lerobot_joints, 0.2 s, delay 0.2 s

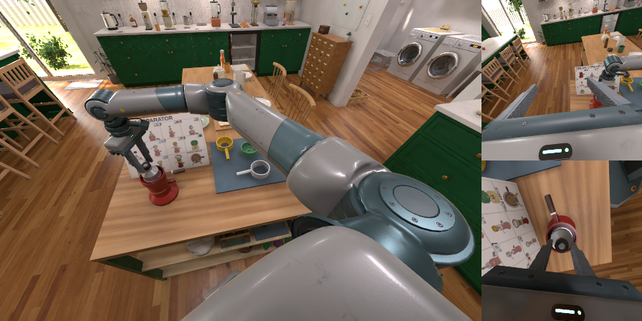R joints 87 8 -89 71 -93 89 -162, 685 21 226, 0 0 -100, -70 71 0, 47. L joints 87 69 -38 133 77 -85 -136, 562 324 616, 85 -23 -47, -28 -96 -3, 128. Torso joints 779. Base. Head -36 48. Camera 120 -44 722, 54 -39 -75, -59 -81 0
{"right_j1.pos": 87.2, "right_j2.pos": 8.0, "right_j3.pos": -89.3, "right_j4.pos": 71.0, "right_j5.pos": -92.8, "right_j6.pos": 89.0, "right_j7.pos": -161.8, "right_grip.pos": 37, "left_j1.pos": 87.0, "left_j2.pos": 68.6, "left_j3.pos": -37.7, "left_j4.pos": 132.7, "left_j5.pos": 76.9, "left_j6.pos": -84.9, "left_j7.pos": -136.1, "left_grip.pos": 100, "t1.pos": 778.7, "forward.pos": 0.0, "left.pos": 0.0, "turn_left.pos": 0.0, "pan.pos": -35.9, "tilt.pos": 48.1}

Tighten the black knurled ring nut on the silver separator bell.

{"right_j1.pos": 87.3, "right_j2.pos": 7.9, "right_j3.pos": -89.5, "right_j4.pos": 71.5, "right_j5.pos": -93.0, "right_j6.pos": 89.1, "right_j7.pos": -162.5, "right_grip.pos": 5, "left_j1.pos": 87.0, "left_j2.pos": 68.6, "left_j3.pos": -37.7, "left_j4.pos": 132.7, "left_j5.pos": 76.9, "left_j6.pos": -84.9, "left_j7.pos": -136.1, "left_grip.pos": 100, "t1.pos": 778.7, "forward.pos": 0.0, "left.pos": 0.0, "turn_left.pos": 0.0, "pan.pos": -35.8, "tilt.pos": 48.0}
